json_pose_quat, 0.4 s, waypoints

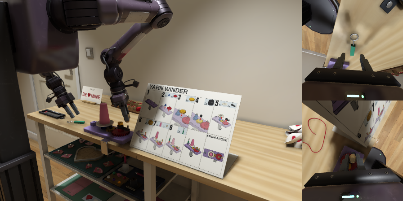R 360 -111 114, 12 -21 -97, -86 -51 0, 21. L 360 285 53, 21 -46 -87, 91 41 0, 47. Base. Camera -374 -769 482, 78 55 -28, 57 -82 -2
{"right": {"position": [0.360, -0.111, 0.114], "rotation": [0.059, 0.861, -0.493, 0.106], "gripper": 0.021}, "left": {"position": [0.360, 0.285, 0.053], "rotation": [0.218, 0.525, 0.810, -0.140], "gripper": 0.047}, "base": [0.000, 0.000, 0.000]}

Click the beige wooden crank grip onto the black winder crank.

{"right": {"position": [0.359, -0.111, 0.107], "gripper": 0.011}, "left": {"position": [0.360, 0.285, 0.054]}, "base": [0.000, 0.000, 0.001]}
